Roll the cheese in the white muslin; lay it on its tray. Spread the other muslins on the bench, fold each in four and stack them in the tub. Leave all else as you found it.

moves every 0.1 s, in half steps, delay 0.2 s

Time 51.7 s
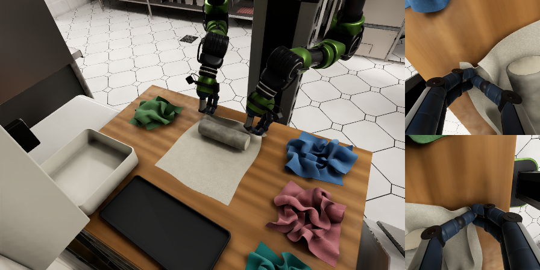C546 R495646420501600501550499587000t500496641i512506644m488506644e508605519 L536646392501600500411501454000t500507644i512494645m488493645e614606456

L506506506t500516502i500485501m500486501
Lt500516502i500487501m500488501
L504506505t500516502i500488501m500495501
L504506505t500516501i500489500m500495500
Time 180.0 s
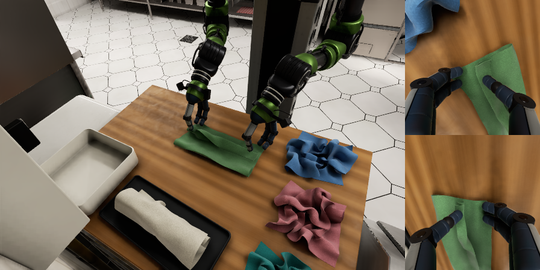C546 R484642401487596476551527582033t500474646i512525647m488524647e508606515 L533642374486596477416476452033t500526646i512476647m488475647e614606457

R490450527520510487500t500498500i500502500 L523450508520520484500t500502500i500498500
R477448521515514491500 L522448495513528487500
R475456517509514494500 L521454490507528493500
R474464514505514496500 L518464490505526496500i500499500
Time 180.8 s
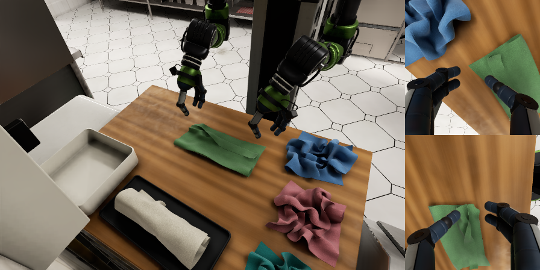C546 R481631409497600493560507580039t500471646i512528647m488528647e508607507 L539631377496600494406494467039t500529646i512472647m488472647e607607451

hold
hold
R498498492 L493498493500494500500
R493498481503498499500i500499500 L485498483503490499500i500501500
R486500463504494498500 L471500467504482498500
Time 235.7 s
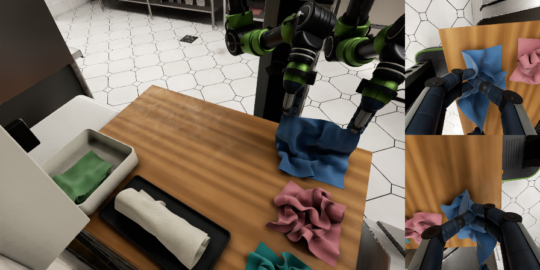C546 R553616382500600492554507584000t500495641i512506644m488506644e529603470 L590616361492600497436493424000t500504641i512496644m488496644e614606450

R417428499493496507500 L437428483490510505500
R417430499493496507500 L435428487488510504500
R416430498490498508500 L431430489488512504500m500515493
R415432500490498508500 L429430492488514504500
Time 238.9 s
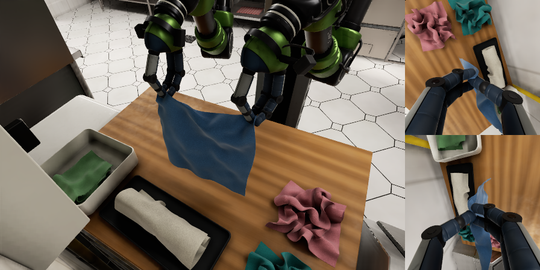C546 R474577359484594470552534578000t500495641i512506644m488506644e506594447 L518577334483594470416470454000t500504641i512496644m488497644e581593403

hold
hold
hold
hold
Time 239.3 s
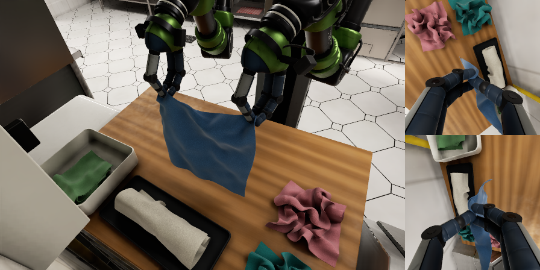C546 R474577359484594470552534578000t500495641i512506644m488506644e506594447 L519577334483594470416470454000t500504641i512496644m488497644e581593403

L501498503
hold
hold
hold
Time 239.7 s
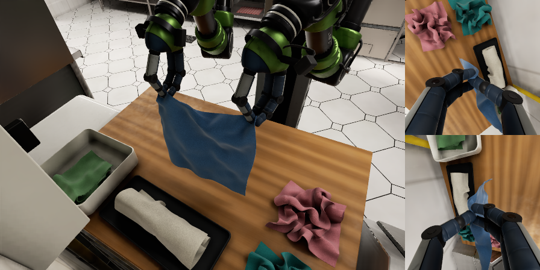C546 R474577359484594470552534578000t500495641i512506644m488506644e506594447 L519577334483594470416470454000t500504641i512496644m488497644e581593403

hold
hold
hold
hold
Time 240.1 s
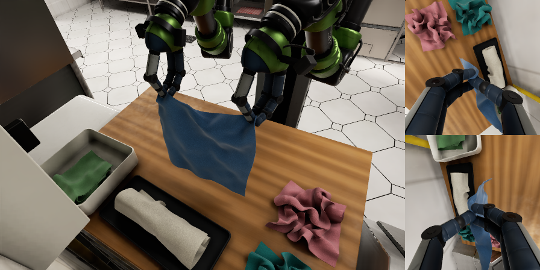C546 R474577359484594470552534578000t500495641i512506644m488506644e506594447 L519577334483594470416470454000t500504641i512496644m488497644e581593403

hold
hold
hold
hold
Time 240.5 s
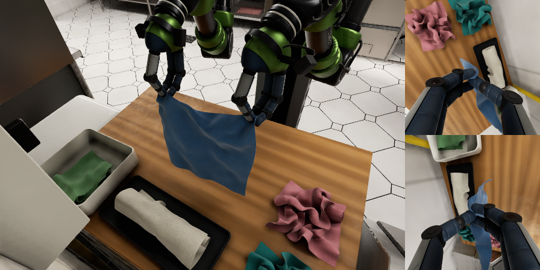C546 R474577359484594470552534578000t500495641i512506644m488506644e506594447 L519577334483594470416470454000t500504641i512496644m488497644e581593403

hold
hold
hold
hold
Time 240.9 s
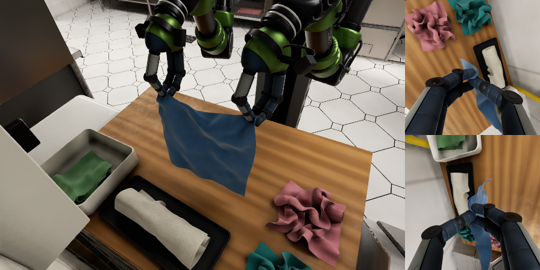C546 R474577359484594470552534578000t500495641i512506644m488506644e506594447 L519577334483594470416470454000t500504641i512496644m488497644e581593403

hold
hold
hold
hold
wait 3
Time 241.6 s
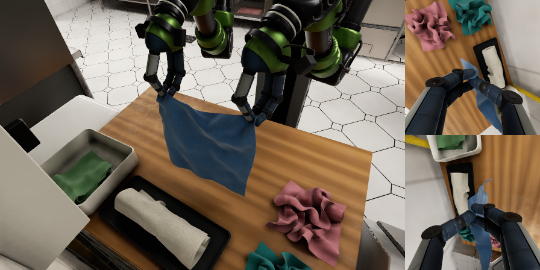C546 R474577359484594470552534578000t500495641i512506644m488506644e506594447 L519577334483594470416470454000t500504641i512496644m488497644e581593403

hold
hold
hold
hold
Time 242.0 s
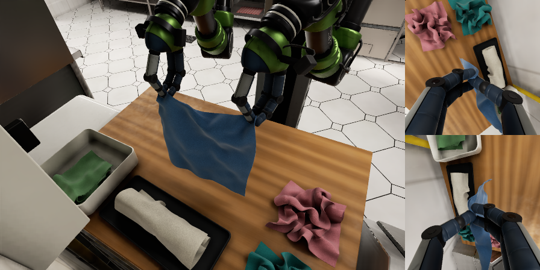C546 R474577359484594470552534578000t500495641i512506644m488506644e506594447 L519577334483594470416470454000t500504641i512496644m488497644e581593403

hold
hold
hold
hold
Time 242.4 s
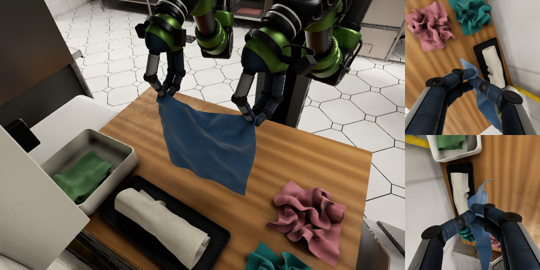C546 R474577359484594470552534578000t500495641i512506644m488506644e506594447 L519577334483594470416470454000t500504641i512496644m488497644e581593403

hold
hold
hold
hold
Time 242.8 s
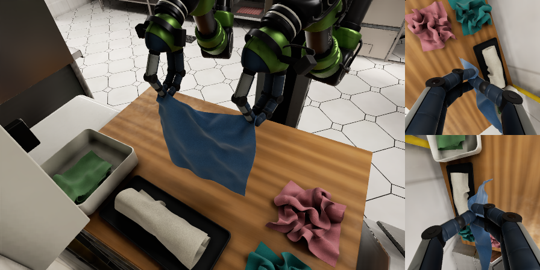C546 R474577359484594470552534578000t500495641i512506644m488506644e506594447 L519577334483594470416470454000t500504641i512496644m488497644e581593403

hold
R501508503 L502502501
R500520504 L503510502500498500500
R498538506503500499500 L504520500
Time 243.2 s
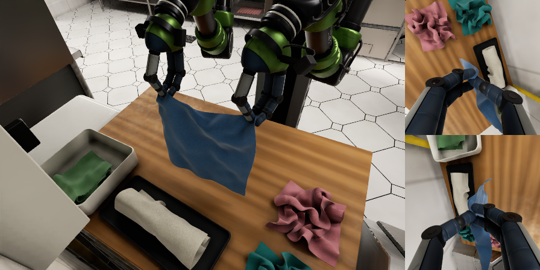C546 R474577359484594470552534578000t500495641i512506644m488506644e506594447 L519577334483594470416470454000t500504641i512496644m488497644e581593403

R497554508 L506532502501498498500
R496566509504500498500 L509542501503498499500
R497574512505500496500 L512550503503496499500
R501574517508500495500 L517558511503496499500
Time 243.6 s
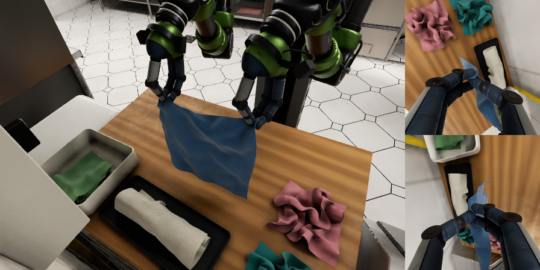C546 R474582359484594471552533579000t500495641i512506644m488506644e506595450 L519580334483594470417470453000t500504641i512496644m488497644e582594404

R504574524508500495500 L521564518503496499500
R509570530509500494500 L525566528503496499500
R513566535509500494500 L528566534503498499500
R518562538510500495500 L528564542504498498500
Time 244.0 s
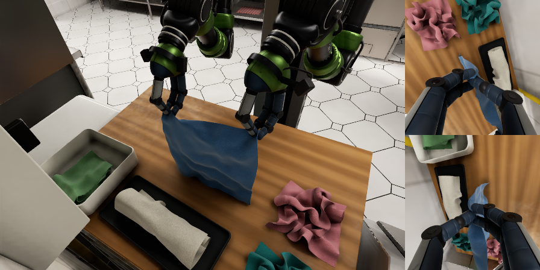C546 R473594361486596475553529580000t500495641i512506644m488506644e507598456 L521588335484595472417472451000t500504641i512496644m488497644e587598409

R521558542510500495500 L530562546504498498500
R522554543509498497500 L531560548507498497500
R525550547508498495500 L531558551
R526548548508498495500 L530556553506498499500
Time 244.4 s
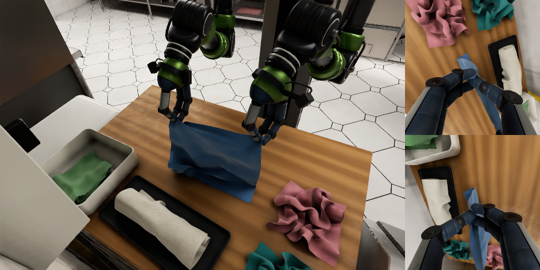C546 R476604367489597480554523581000t500495641i512506644m488506644e509601463 L525599341485595473418473450000t500504641i512496644m488497644e593602417

R526548548510498495500 L532556554504498498500
R526548548510498495500 L532556554504498498500
R527548546510498495500 L533556552504498498500
R527550546510498495500 L531556551504498498500
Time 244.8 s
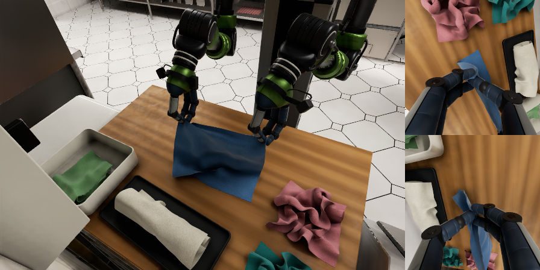C546 R479612374491598484553518583000t500495641i512506644m488506644e511604470 L530608349486596476418475448000t500504641i512496644m488497644e600605426

R527550546510498495500 L531556551504498498500
R526550548510498495500 L530556553504498498500
R526550548510498495500 L530556553
R528550549512498493500 L532556554
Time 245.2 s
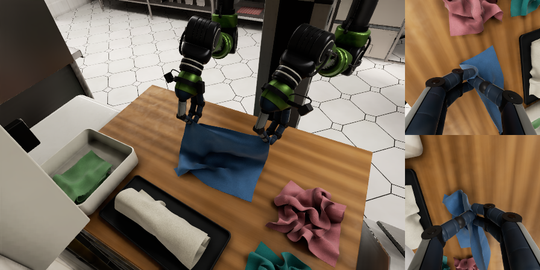C546 R484620381494599489553512584000t500495641i512506644m488506644e513605477 L534617357488597478418478447000t500504641i512496644m488497644e608607434

R528548549512500493500 L532556554503500499500
R530546553513500491500 L532554554
R531540555515500491500 L532552554
R535536560516500489500 L532546554
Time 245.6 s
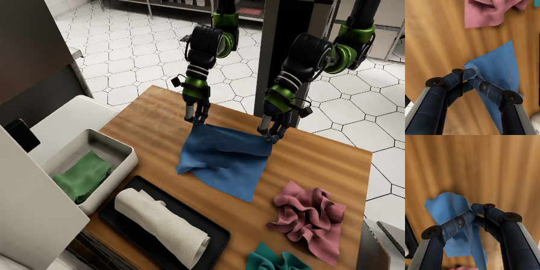C546 R488628388497600495552505585000t500495641i512506644m488506644e515606484 L539626365489597479419479446000t500504641i512496644m488497644e616607443

R536530563518500490500 L531542551
R537528564519500489500 L531540551
R535530560519500489500 L530542553
R526538545518500490500 L530544550
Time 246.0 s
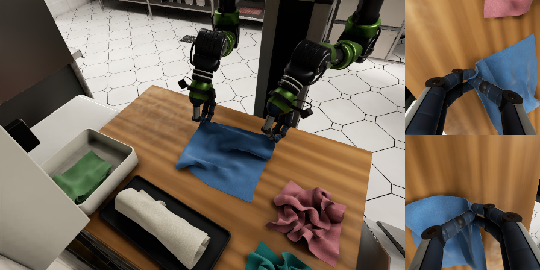C546 R493634397502600504552496585000t500495641i512506644m488506644e516607490 L544634373489597480419479446000t500504641i512496644m488497644e625606451

R517544530514500493500 L529546547
R509544515 L524540537499500502500
R505538508 L520532527
R502524504 L513520518
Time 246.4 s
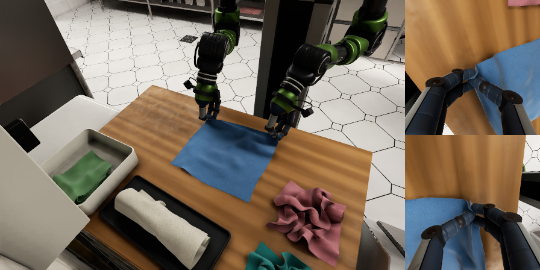C546 R497640405508599513552485584000t500495641i512506644m488506644e517607494 L548640381489597480419479446000t500504641i512496644m488497644e633603457

hold
R499504502
hold
hold
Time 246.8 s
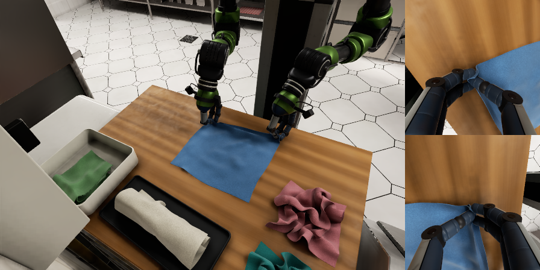C546 R498645406509598515551483584000t500495641i512506644m488506644e517607495 L550645384488597479419479446000t500504641i512496644m488497644e638602460

hold
R496502495501500498500 L501498503498504499500
R494504491504500498500t500516492i500488494m500487494 L501498503497506498500
R494504491t500511495i500492496m500491496 Lt500488494i500510495m500509495
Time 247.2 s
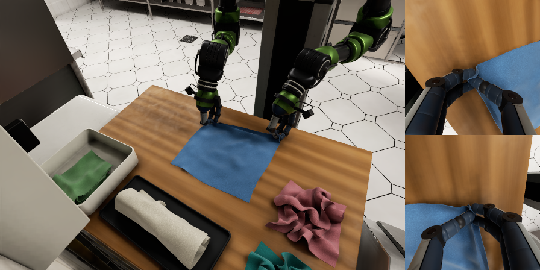C546 R498645406509598515551483584000t500495641i512506644m488506644e517607495 L550645384488597479419479446000t500504641i512496644m488497644e638602460

Rt500509496i500493497m500492497 L501498503t500501501i500498500m500498500
R498500499t500505498i500496499m500495498 Lt500510504i500491502m500490502
Rt500495501i500503501m500503500 L502498504t500512504i500490502m500489502
Rt500489503i500509502m500509502 L503496507t500514503i500488502m500488502
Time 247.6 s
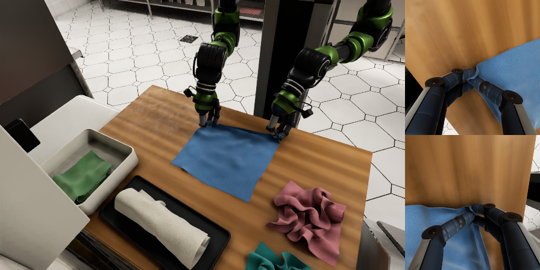C546 R497646405510598517551480584000t500495642i512507644m488507645e517607493 L550645384488597478417479448000t500505642i512494645m488495645e638602460

R501496503t500489504 L503496507503500499500t500507501i500494501m500494501
R502496504497500501500t500485503i500510501m500510501 L503496507t500504500i500495500m500496500
R504496505t500486503i500505501m500505501 L503494507504500498500t500503500i500496500m500496500
R503490507496500502500t500484502i500506500m500506500 L505488508507500497500t500503500m500496500
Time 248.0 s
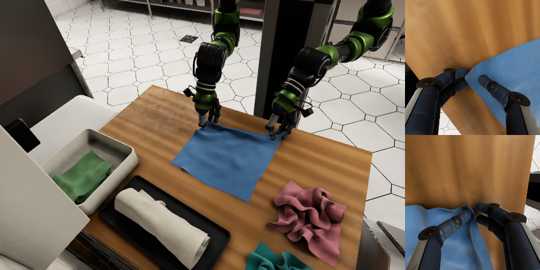C546 R497645405510598517551481584010t500488644i512515646m488514646e517607492 L551644385489597479417479448018t500519646i512483647m488483647e638601460

R503480507495500504500t500486501i500504500 L505480508510500495500t500504500i500496500m500496500
R500462504492500505500t500486501i500505500m500506500 L499464502514500493500t500504500i500496500m500496500
R494448498490500505500t500493500i500505500m500505500 L494450491515500491500m500496500
R485442486488500507500t500502500 L481444471515498491500t500503500i500497500m500496500
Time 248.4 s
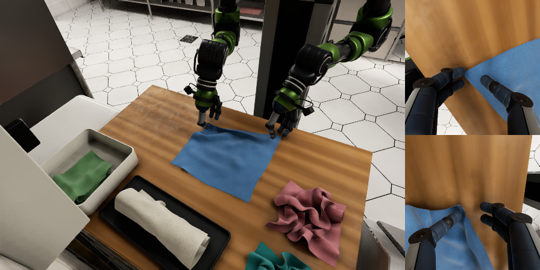C546 R497643405508599515551483584032t500471646i512521646m488521646e517607494 L551643386490598483417482447026t500522646i512479647m488479647e638602460

R476448475488500507500t500505500i500503500m500503500 L469446452515496491500t500503500i500496500m500496500
R469462463491500506500 L458458435515494491500i500497500
R465476458492500505500i500502500m500502500 L452472426514494493500t500503500i500497500m500498500
R464488456492500505500 L450486423512492493500
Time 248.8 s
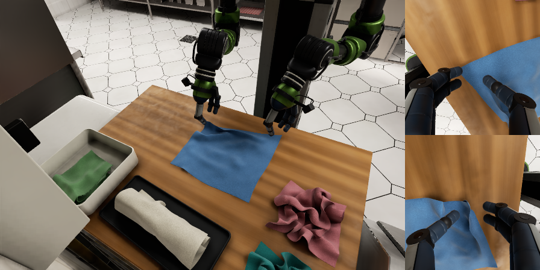C546 R495635403505600509552490585038t500471646i512525646m488525647e517607493 L548635382495599491417491445035t500526646i512475647m488474647e629605454

R466496457492500505500t500499500i500502500m500502500 L450494423510492495500m500499500
R468502461492500505500m500501500 L452502426509492494500i500499500m500499500
R472508466493500503500 L455508433508494495500
R476510470493500503500 L462512445505494496500
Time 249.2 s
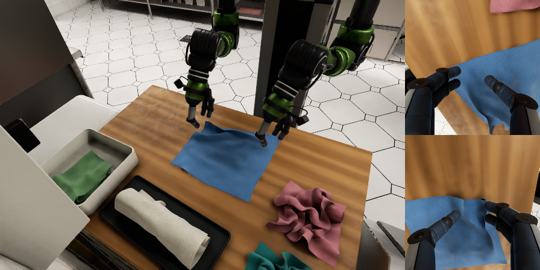C546 R489633396503600505552494585039t500471646i512527647m488527647e516607487 L541633369499600498419498442039t500529646i512473647m488473647e614607441

R484510478 L472512458
R490508486 L483508475
hold
hold
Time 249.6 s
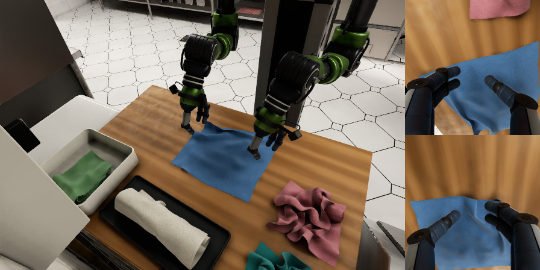C546 R485635391502600502552497585040t500471646i512528647m488528647e514606484 L535634361501600501421502439039t500529646i512472647m488472647e605606431

hold
hold
hold
hold
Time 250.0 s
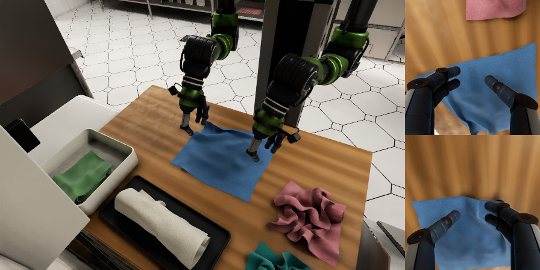C546 R485635390501600502552498585040t500471646i512528647m488528647e514606484 L534635360501600501421501439039t500529646i512472647m488472647e604606430

L499500502
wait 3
R507498504496500502500
R516498508492498505500
R532498513487498509500
R545496519482498513500
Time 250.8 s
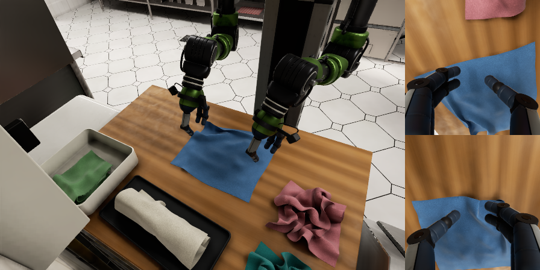C546 R485635390501600501552499585040t500471646i512528647m488528647e514606484 L534635360501600501421501439039t500529646i512472647m488472647e604606430

R555496521476498515500
R560500522473498516500
R557508522470498517500 L502500501
R550518518471498515500
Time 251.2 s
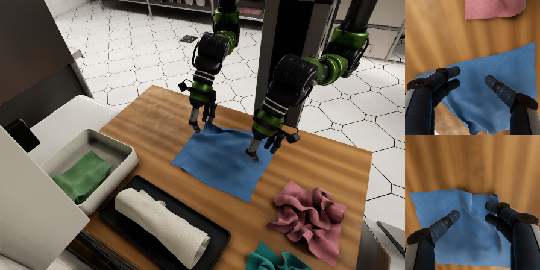C546 R492635392494599491551510585040t500471646i512528647m488528647e517607492 L534635360501600501421501439039t500529646i512472647m488472647e604606430

R541522514475498513500
R530522509482500510500
R517520506
R509516504
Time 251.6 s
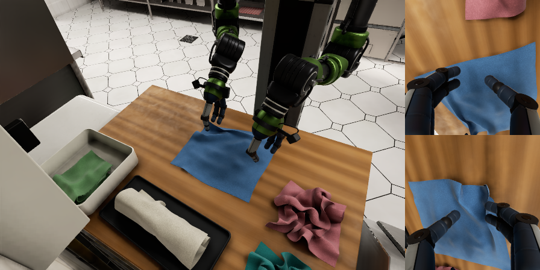C546 R499637395487596477549527583040t500471646i512528647m488528647e518606506 L534635360501600501421501439039t500529646i512472647m488472647e604606430

R503516502
R502518501
R500520500
R500522500
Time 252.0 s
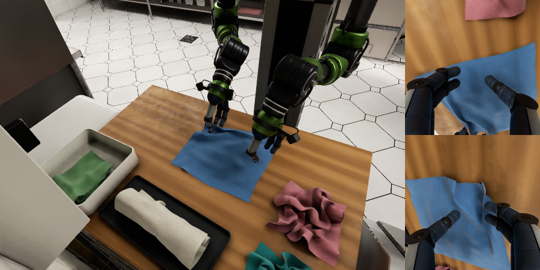C546 R500640395485595474549530582040t500471646i512528647m488528647e517606510 L534635360501600501421501439039t500529646i512472647m488472647e604606430

R502520501
R501514503
R502508504
R503504509
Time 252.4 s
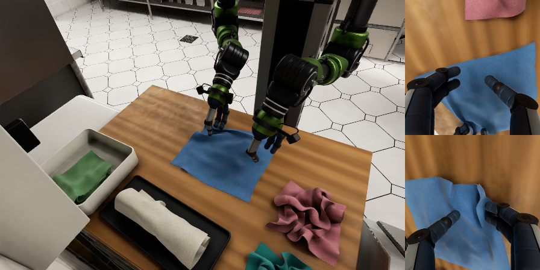C546 R500644395485595474549530582040t500471646i512528646m488527647e517606510 L534635360501600501421501439039t500529646i512472647m488472647e604606430

R505504515
R508504522
R510502525i500502501m500503501
R512502529
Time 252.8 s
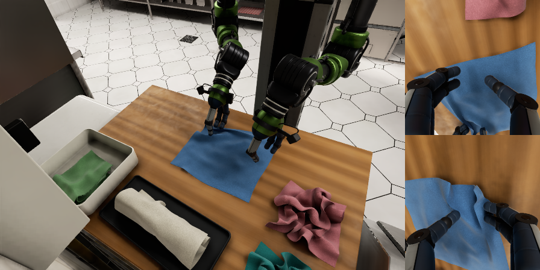C546 R501644396485595474549530582038t500471646i512526646m488526646e517606511 L534635360501600501421501439039t500529646i512472647m488472647e604606430

R513502532i500504502m500504501
R513502532m500504501
R513502532i500505501m500505501
R511502531
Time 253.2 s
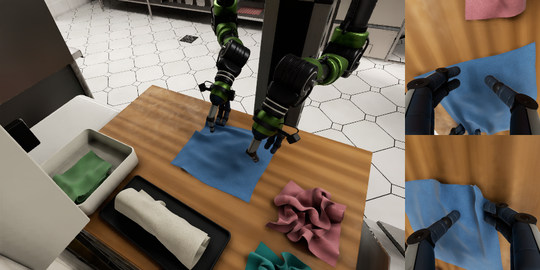C546 R502644400485595473549530582038t500471646i512525646m488526646e516605514 L534635360501600501421501439039t500529646i512472647m488472647e604606430

R512504529m500505501
R510504528i500505501
R508504524i500505501
R506502520i500506501m500505501
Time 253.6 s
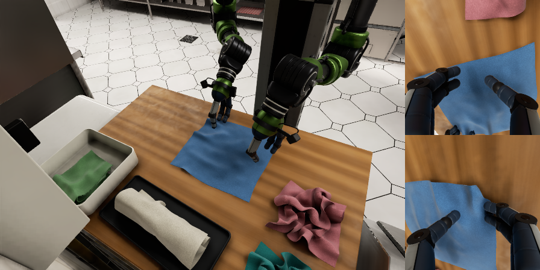C546 R504644404485595473549530582039t500471646i512526646m488527646e516604519 L534635360501600501421501439039t500529646i512472647m488472647e604606430

R506494513
R503482509503498499500
R502466504505498496500
R497450498509500494500i500501500m500501500
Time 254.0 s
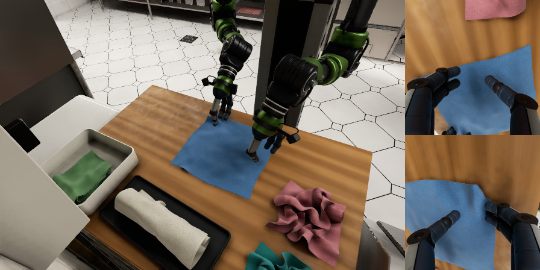C546 R505643407485595474549530582041t500471646i512529647m488529647e515603522 L534635360501600501421501439039t500529646i512472647m488472647e604606430

R479448484514502493500i500497499m500497499
R461456472518502490500i500496499
R446468463522502488500
R440478457520502487500
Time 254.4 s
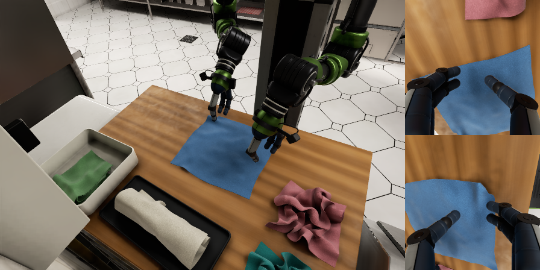C546 R503637406488597479550524583042t500471646i512530647m488530647e516604519 L534635360501600501421501439039t500529646i512472647m488472647e604606430

R438486453520502487500
R439494451522500488500
R441502451521500490500
R448506452518500490500
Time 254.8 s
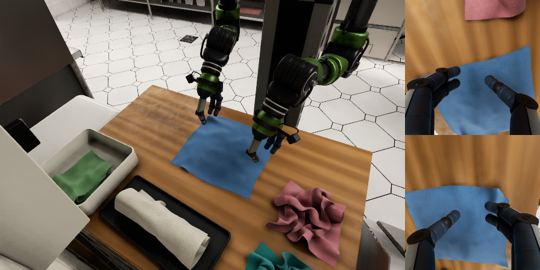C546 R494634399495599490552511585040t500471646i512528646m488528646e518607503 L534635359501600501421501439039t500529646i512472647m488472647e604606430

R459510460514500493500
R470510469510500495500
R483506482
R491502492
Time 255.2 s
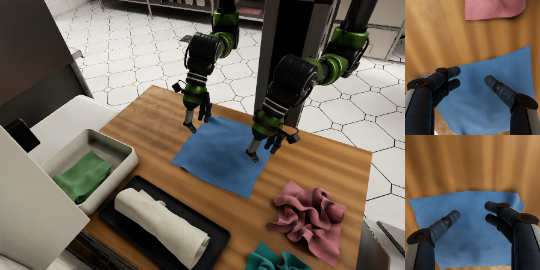C546 R487635392500600500552500585040t500471646i512528646m488528646e516607488 L534635359501600501421501439039t500529646i512472647m488472647e604606430

hold
hold
hold
R501504503 L500504504
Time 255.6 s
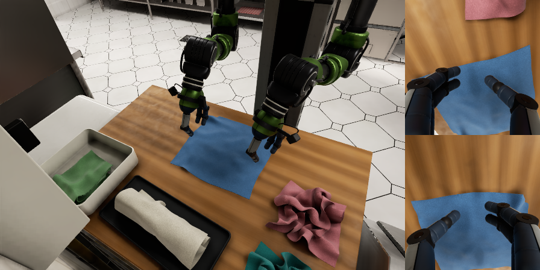C546 R485636390501600502552498585040t500471646i512528646m488528646e514606484 L534635360501600501421501439039t500529646i512472647m488472647e604606430

R501510503 L498510506
R498518506501500498500 L497518512501502498500
R497524505501498498500 L496526517501504498500
R496528507 L494530520
R496530507 L494532520501504498500
